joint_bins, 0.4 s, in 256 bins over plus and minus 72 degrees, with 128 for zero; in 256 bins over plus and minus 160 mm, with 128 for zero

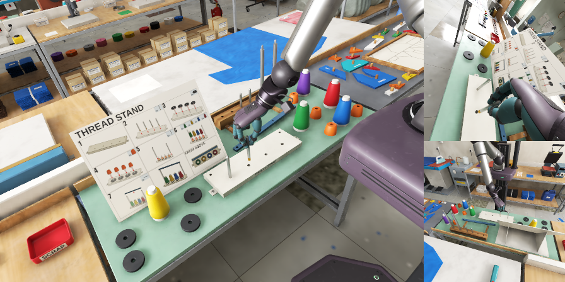R joints 11 57 25 113 -85 -14 16, 444 181 123, 0 0 -100, 34 94 0, 1, tips 15 38 124, 24 54 126, 6 53 125, -10 43 58, -21 41 52. Torso joints 846. Base. Camera -110 528 690, 71 -29 -64, -46 -88 -11

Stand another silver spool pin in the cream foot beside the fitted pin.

128 135 124 126 142 121 109 0 128 128 128 128 128 128 128 128 128 128 128 128 128 128 128 128 128 128 128
